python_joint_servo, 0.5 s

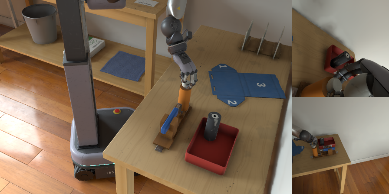R joints 124 -2 -54 132 -39 33 80, 302 -452 136, 0 0 -100, 43 -90 0, 21, tips 13 21 104, 20 55 105, 5 54 105, -9 36 47. Torso joints 804. Base. Camera 37 -1233 773, 12 74 -66, 99 -13 3
arm.servo_j([2.170, -0.032, -0.946, 2.311, -0.674, 0.576, 1.400])
arm.gripper.move(0.021)
arm.move_thumb(0.013, 0.021, 0.104)
arm.move_index(0.020, 0.055, 0.105)
arm.move_middle(0.005, 0.054, 0.105)
arm.move_ring(-0.009, 0.036, 0.047)
torso.move(0.804)
base.move(0.000, 0.000, 0.000)

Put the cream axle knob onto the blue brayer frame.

arm.servo_j([2.247, 0.020, -0.728, 2.006, -0.241, -0.485, 1.923])
arm.gripper.move(0.006)
arm.move_thumb(0.016, 0.041, 0.098)
arm.move_index(0.018, 0.043, 0.101)
arm.move_middle(0.004, 0.045, 0.101)
arm.move_ring(-0.008, 0.036, 0.047)
